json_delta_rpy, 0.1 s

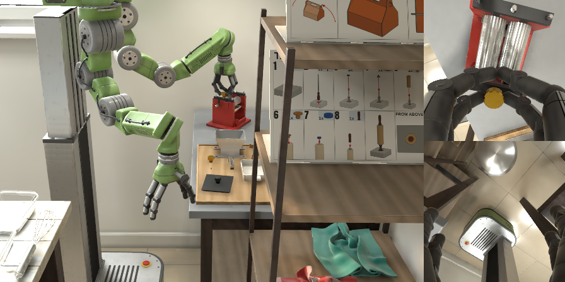R 315 -493 87, 0 0 -100, -76 -65 0, 126, tips 18 -74 147, 18 74 147, -18 74 147, -18 -74 147. L 503 373 171, 5 12 -99, 94 -35 0, 0, tips 18 10 143, 18 -4 141, -18 -18 146, -18 18 146. Base. Camera 429 -1801 869, 1 92 -40, 100 0 2

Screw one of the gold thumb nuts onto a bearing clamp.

{"left": {"grip": 0.28, "thumb": {"thumb_x": 0.0, "thumb_y": 3.1, "thumb_z": 0.3}, "index": {"index_x": 0.0, "index_y": -4.8, "index_z": 1.4}, "middle": {"middle_x": 0.0, "middle_y": -5.3, "middle_z": 1.1}, "ring": {"ring_x": 0.0, "ring_y": 4.2, "ring_z": 1.1}}}
